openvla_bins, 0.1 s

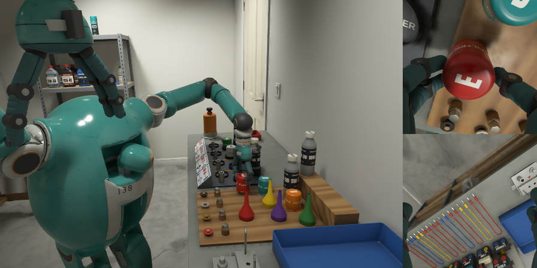R -176 -21 368, 4 96 29, 50 -27 82, 126, tips 0 -75 146, 12 74 147, -12 74 147. L 169 178 1094, 5 95 30, 36 26 -89, 47, tips 0 32 145, 12 -32 147, -12 -32 147. Base. Camera 572, -4 -96 -29

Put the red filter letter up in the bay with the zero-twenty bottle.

128 128 128 128 128 128 255 128 128 128 128 128 128 128 128 128 127 118 142 128 131 129 64 128 128 128 128 128 128 128 128 128 128 128 128
